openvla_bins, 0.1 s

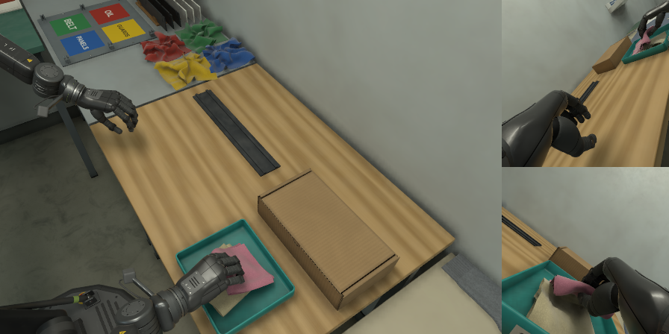R -50 225 838, 50 18 85, 58 -79 -17, 2, tips 16 41 123, 21 59 125, 4 57 125, -12 56 122, -28 59 109. L -354 -109 1077, 41 63 66, -90 19 38, 28, tips 15 -25 124, 21 -68 126, 4 -69 125, -13 -69 122, -28 -71 109. Base. Camera 841, 0 -65 -76

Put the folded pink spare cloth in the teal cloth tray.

129 127 127 128 128 128 51 128 125 128 128 129 128 128 129 128 128 129 128 128 129 128 128 128 128 128 128 128 76 128 128 128 128 128 128 128 128 128 128 128 128 128 128 128 128 128 128
